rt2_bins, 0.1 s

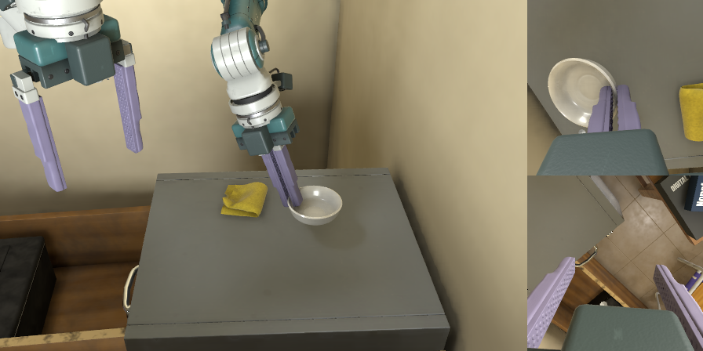R 347 -61 263, 0 0 -100, 0 -100 0, 80. L 380 211 71, 32 13 -94, -87 -34 -35, 5. Camera 779 -277 570, -55 59 -59, 73 68 0

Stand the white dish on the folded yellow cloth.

0 128 128 128 128 128 128 0 113 128 128 128 128 128 255
